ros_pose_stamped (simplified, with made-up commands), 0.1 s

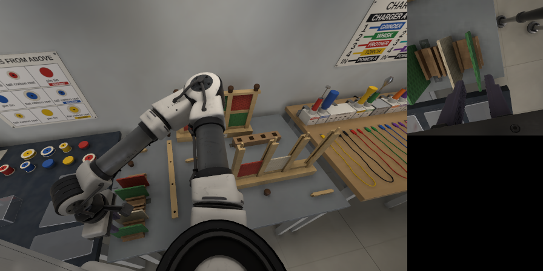R 317 322 886, 0 0 -100, -90 -43 0, 28. Base. Head 14 48. Camera 246 19 1453, 65 16 -74, 24 -97 0
pose: {position: {x: 0.3170, y: 0.3221, z: 0.8860}, orientation: {x: -0.845, y: 0.535, z: 0.001, w: 0.000}}
gripper: {position: 0.0278}
base: {forward: 0.0000, left: 0.0000, turn_left: 0.000}
head: {pan: 0.243, tilt: 0.837}

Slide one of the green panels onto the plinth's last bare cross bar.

pose: {position: {x: 0.3104, y: 0.3270, z: 0.8824}, orientation: {x: -0.845, y: 0.535, z: 0.003, w: 0.002}}
base: {forward: 0.0001, left: -0.0002, turn_left: 0.000}
